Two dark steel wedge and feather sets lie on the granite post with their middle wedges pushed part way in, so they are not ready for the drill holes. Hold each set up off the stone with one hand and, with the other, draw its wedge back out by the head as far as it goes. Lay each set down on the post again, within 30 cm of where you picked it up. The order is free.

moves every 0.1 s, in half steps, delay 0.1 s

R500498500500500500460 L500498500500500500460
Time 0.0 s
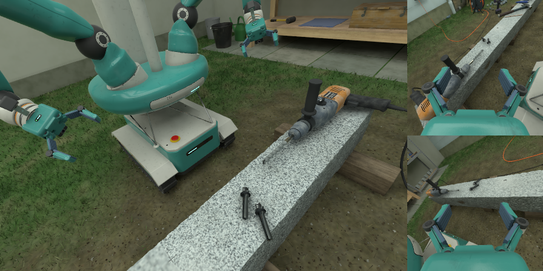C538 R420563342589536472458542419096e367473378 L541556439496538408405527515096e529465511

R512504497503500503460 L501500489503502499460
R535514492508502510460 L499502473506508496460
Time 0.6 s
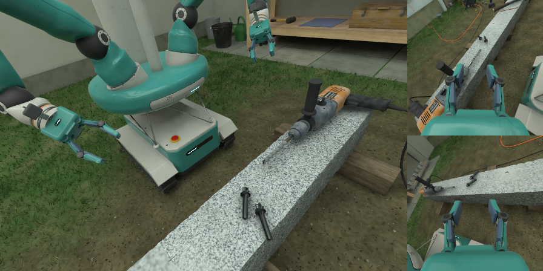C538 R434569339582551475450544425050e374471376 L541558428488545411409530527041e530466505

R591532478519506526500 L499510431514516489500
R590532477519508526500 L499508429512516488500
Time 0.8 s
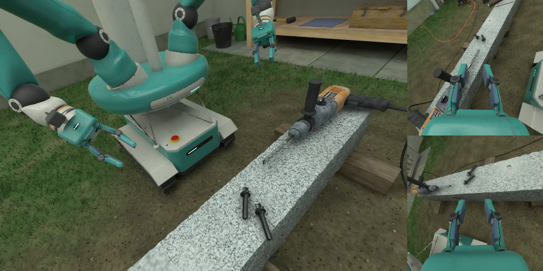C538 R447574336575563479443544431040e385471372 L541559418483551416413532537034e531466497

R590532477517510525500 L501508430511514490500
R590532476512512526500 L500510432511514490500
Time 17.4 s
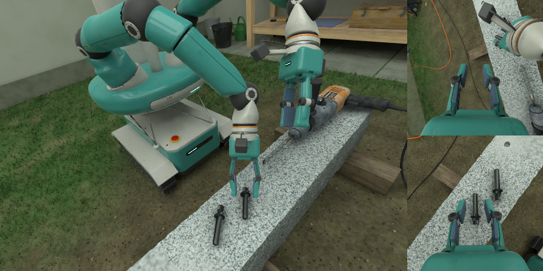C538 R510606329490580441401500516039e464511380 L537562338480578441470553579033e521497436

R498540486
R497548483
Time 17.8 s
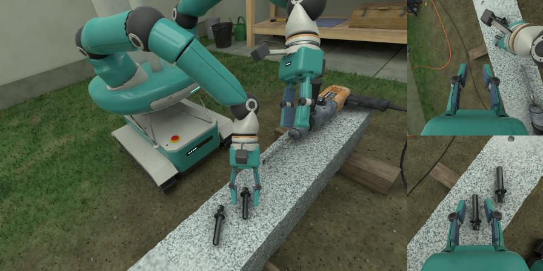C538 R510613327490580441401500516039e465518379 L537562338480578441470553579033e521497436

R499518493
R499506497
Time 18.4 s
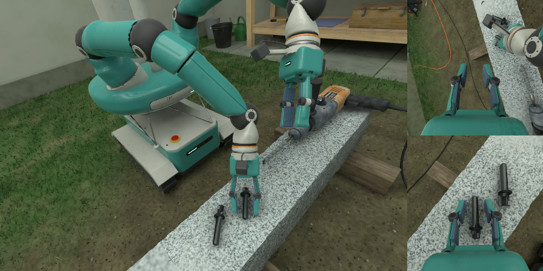C538 R509618325490580441401500516039e465523378 L537562338480578441470553579033e521497436

hold
hold
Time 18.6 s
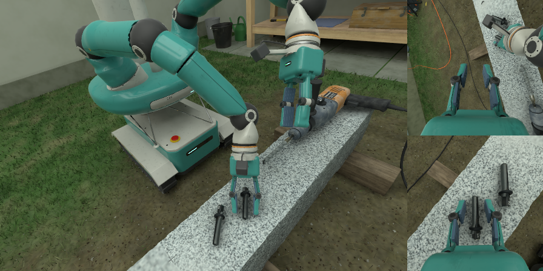C538 R510618325491580441401500515039e465523378 L537562338480578441470553579033e521497436

hold
hold
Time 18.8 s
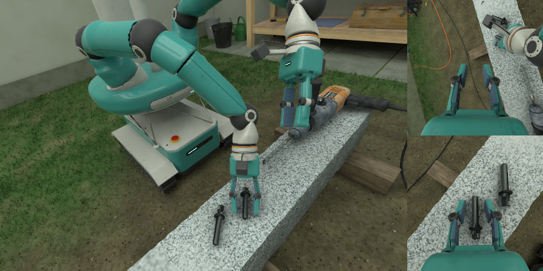C538 R510618325491580441401500515038e465523378 L537562338480578441470553579033e521497436

hold
hold
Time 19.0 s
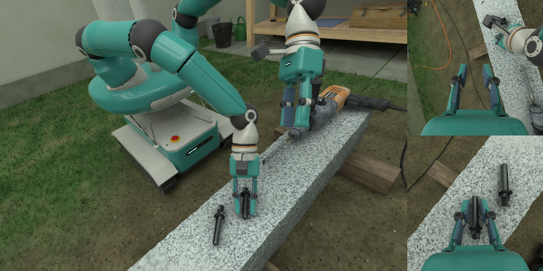C538 R510618325491580441401500515016e465523378 L537562338480578441470553579033e521497436

hold
hold
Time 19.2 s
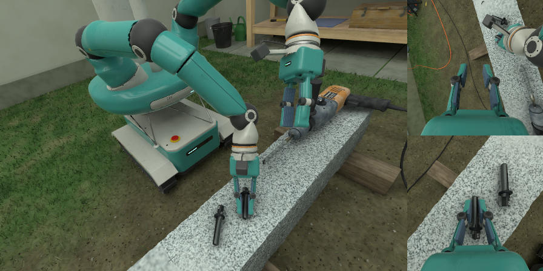C538 R510618325491580441401500515014e465523378 L537562338480578441470553579033e521497436

hold
hold
R500482500502502496500
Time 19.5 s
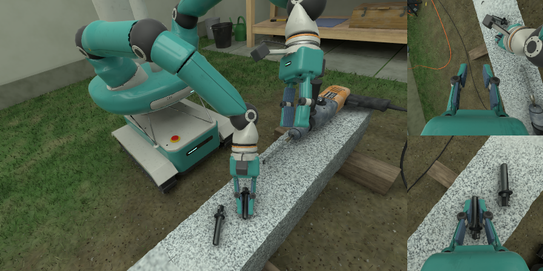C538 R510618325491580441401500515013e465523378 L537562338480578441470553579033e521497436

R497468501504504491500
R497462501507506485500
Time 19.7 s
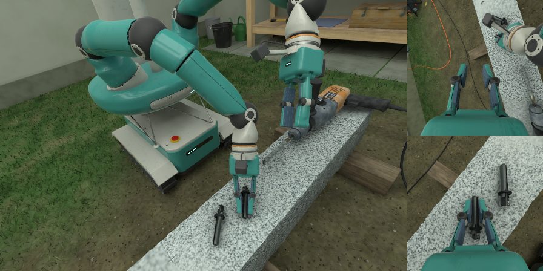C538 R510616325492581441401502516013e464522378 L537562338480578441470553579033e521497436

R497466503512510479500
R495470502514512474500
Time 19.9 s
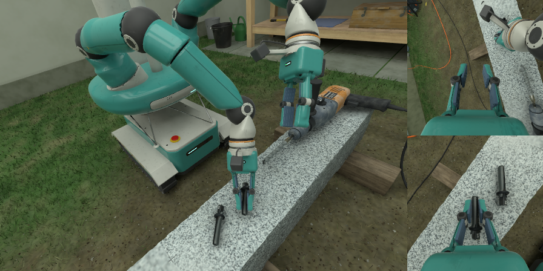C538 R509613325495583444402507518013e463517377 L537562338480578441470553579033e521497436

R493474501518514471500
R493478501518514471500
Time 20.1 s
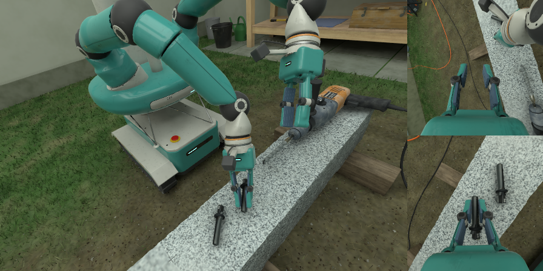C538 R509610325501586449404516524013e460512375 L537562338480578441470553579033e521497436

R493478501518514471500
R493478501520514472500
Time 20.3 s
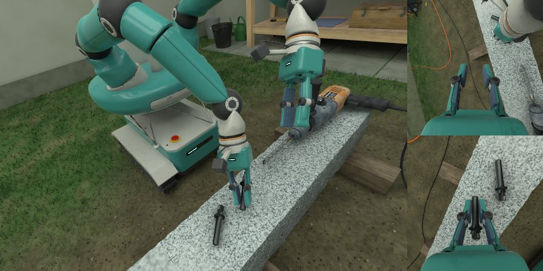C538 R508608326510589455409526532013e454506371 L537562338480578441470553579033e521497436

R493480501520514470500
R493480501520514470500
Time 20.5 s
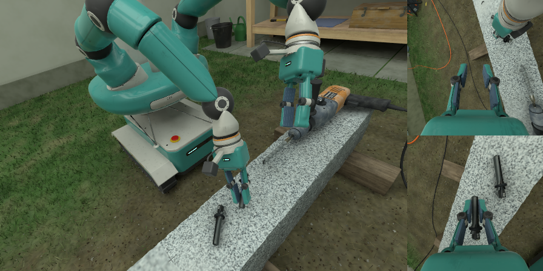C538 R507606326516590460413531537013e452504370 L537562338480578441470553579033e521497436

R492482503520514472500
R490482502520514472500
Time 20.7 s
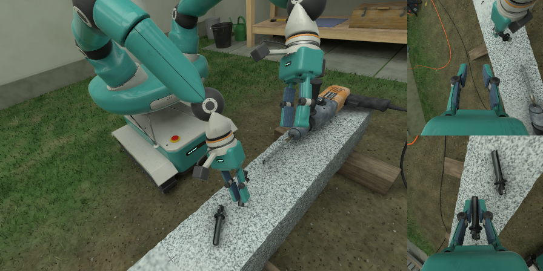C538 R507604326524591466419538544013e448501368 L537562338480578441470553579033e521497436

R490482502520514472500 L497498501
R490480502520516472500 L479508503
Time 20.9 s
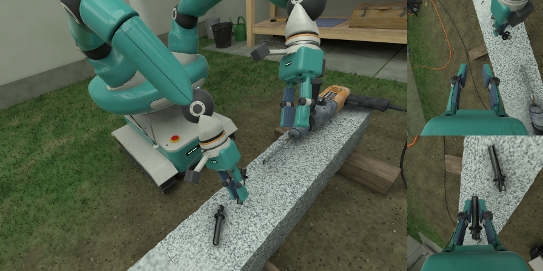C538 R506603326531590471425543551013e444499366 L537562338480578441470553579033e521497436

R490482502519518473500 L457518507
R488482501517520473500 L435528508
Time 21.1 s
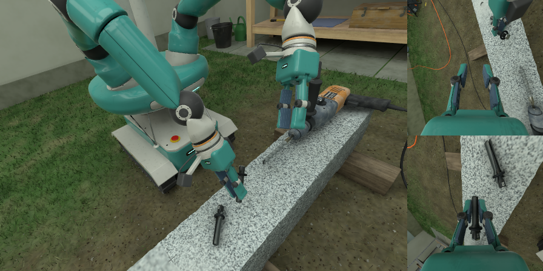C538 R505601326539589475433546559013e440497365 L534564338480578441470553579033e521497436

R491480500514520474500 L428532509
R493484501511516481500 L439526509
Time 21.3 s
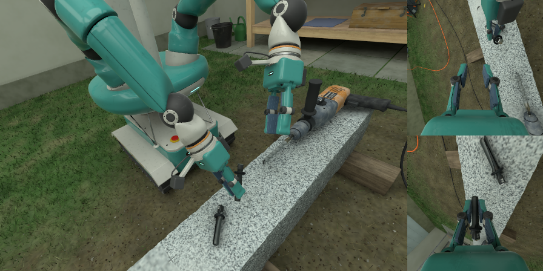C538 R504600326546586477443548567013e437496363 L527568339480578441470553579033e519494436

R495488502506510487500 L460516506
R496492505504508491500 L470510504
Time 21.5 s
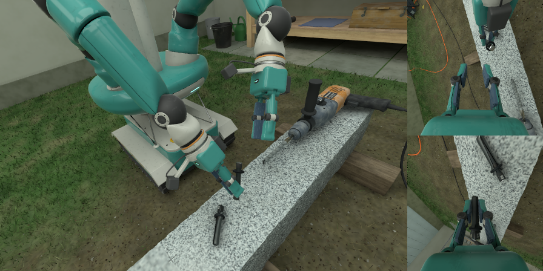C538 R503598326550584477450549571013e434495363 L521570339480578440470553579033e517492436

R497492503504508491500 L472512505502502501500
R497490501502508490500 L473512505
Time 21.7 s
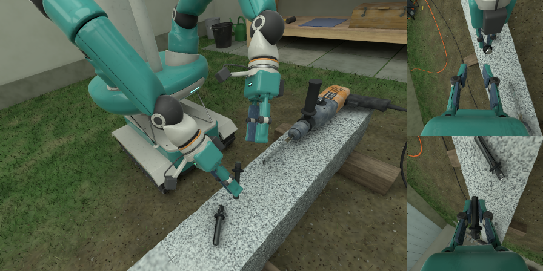C538 R503598326553582478454549574013e433494362 L517572340480578441470553580033e515491435

R496490500502508490500 L470512504500500500500
R495488502503512488500 L463516505
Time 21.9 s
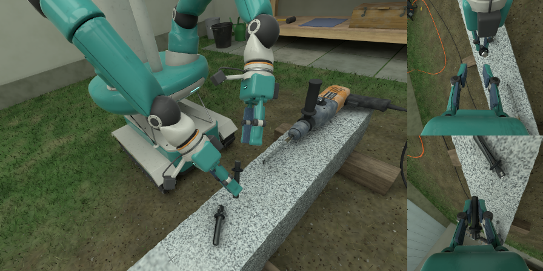C538 R502597326554581477457550575013e432494362 L515574340479578441470552580033e515491435

R496486500503514488500 L457518507
R496490500502510492500 L472510505
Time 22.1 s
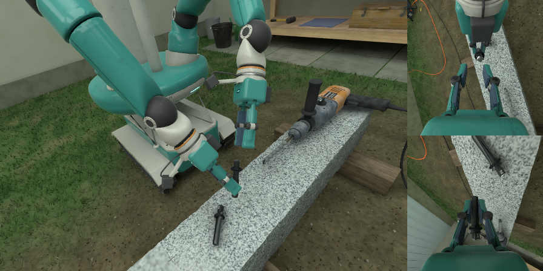C538 R502596326557579476463551578013e431493362 L511576341480578441470552580033e514490435

L488500501
hold
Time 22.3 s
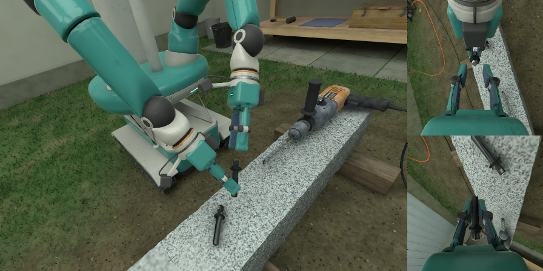C538 R502596326558577474467551579013e430493362 L508577341480578441470553580033e512490434

hold
L497508492501500498500
